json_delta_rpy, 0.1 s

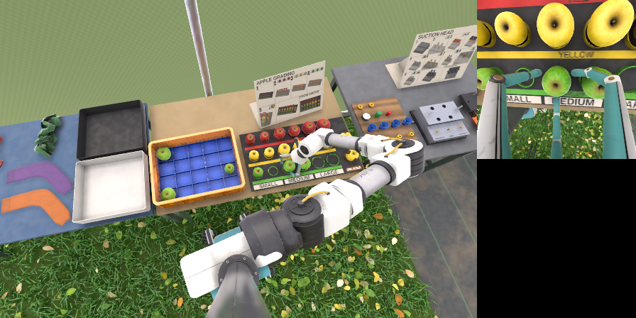R 307 -452 54, 7 8 -99, -67 -74 -11, 72, tips 0 -43 199, 36 21 199, -36 22 199. Base. Camera 26 -34 1253, 33 -13 -93, -39 -92 -1

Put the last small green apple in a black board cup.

{"arm": {"position": {"x": 8.0, "y": 12.2, "z": 13.8}, "rotation": {"roll": -0.2, "pitch": 0.1, "yaw": 1.0}}}
